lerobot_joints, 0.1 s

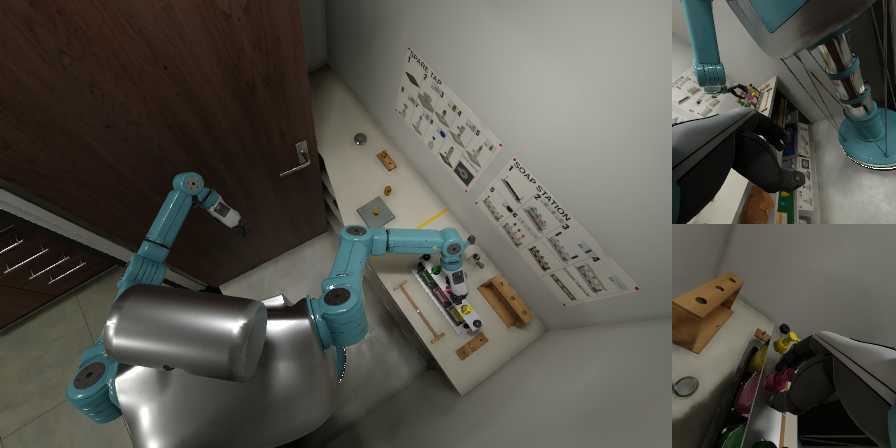R joints 45 13 105 87 -84 -76 78, 48 -623 987, -3 0 -100, -100 -1 3, 32, tips 15 23 124, 24 70 125, 7 70 125. L joints 57 1 -51 52 79 -98 -94, 431 4 1070, -2 -2 -100, 71 71 -3, 45, tips 16 -17 125, 24 -76 126, 6 -77 126. Torso joints 523. Base. Camera -44 -221 2169, 34 -8 -94, -28 -96 -2
{"right_j1.pos": 45.4, "right_j2.pos": 13.5, "right_j3.pos": 104.7, "right_j4.pos": 86.8, "right_j5.pos": -84.1, "right_j6.pos": -76.5, "right_j7.pos": 77.8, "right_grip.pos": 33, "right_thumb_x.pos": 14.8, "right_thumb_y.pos": 23.2, "right_thumb_z.pos": 124.2, "right_index_x.pos": 23.9, "right_index_y.pos": 70.3, "right_index_z.pos": 125.3, "right_middle_x.pos": 6.7, "right_middle_y.pos": 70.3, "right_middle_z.pos": 124.7, "left_j1.pos": 56.6, "left_j2.pos": 1.0, "left_j3.pos": -50.6, "left_j4.pos": 51.8, "left_j5.pos": 79.0, "left_j6.pos": -97.8, "left_j7.pos": -94.5, "left_grip.pos": 46, "left_thumb_x.pos": 15.6, "left_thumb_y.pos": -17.1, "left_thumb_z.pos": 124.6, "left_index_x.pos": 23.9, "left_index_y.pos": -76.4, "left_index_z.pos": 125.7, "left_middle_x.pos": 6.1, "left_middle_y.pos": -76.8, "left_middle_z.pos": 125.7, "t1.pos": 522.9, "forward.pos": 0.0, "left.pos": 0.0, "turn_left.pos": 0.0}

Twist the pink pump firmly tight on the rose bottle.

{"right_j1.pos": 45.5, "right_j2.pos": 13.3, "right_j3.pos": 104.6, "right_j4.pos": 87.0, "right_j5.pos": -84.1, "right_j6.pos": -76.5, "right_j7.pos": 77.8, "right_grip.pos": 24, "right_thumb_x.pos": 14.8, "right_thumb_y.pos": 28.2, "right_thumb_z.pos": 124.2, "right_index_x.pos": 23.9, "right_index_y.pos": 65.3, "right_index_z.pos": 125.3, "right_middle_x.pos": 6.6, "right_middle_y.pos": 66.3, "right_middle_z.pos": 124.7, "left_j1.pos": 56.6, "left_j2.pos": 1.0, "left_j3.pos": -50.6, "left_j4.pos": 51.8, "left_j5.pos": 79.0, "left_j6.pos": -97.8, "left_j7.pos": -94.5, "left_grip.pos": 46, "left_thumb_x.pos": 15.5, "left_thumb_y.pos": -17.2, "left_thumb_z.pos": 124.6, "left_index_x.pos": 23.8, "left_index_y.pos": -76.4, "left_index_z.pos": 125.6, "left_middle_x.pos": 6.2, "left_middle_y.pos": -76.8, "left_middle_z.pos": 125.7, "t1.pos": 522.9, "forward.pos": 0.0, "left.pos": -0.1, "turn_left.pos": 0.0}
